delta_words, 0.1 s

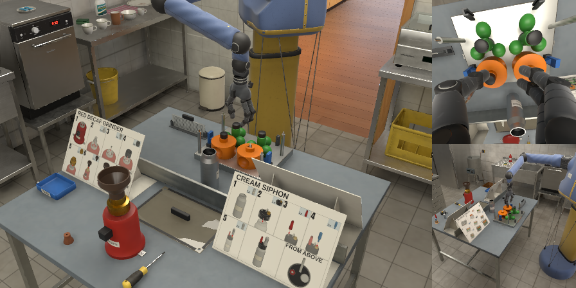R 98 970 1736, -1 100 -1, 69 0 -73, 58, tips 0 -41 176, 15 39 178, -15 39 178. Base. Camera 1192, 0 54 84, 100 1 0

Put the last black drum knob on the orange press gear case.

R left 63 up 15 tipaway 1 ccw 2 close 1t500500500i500500500m500500500 B500500500
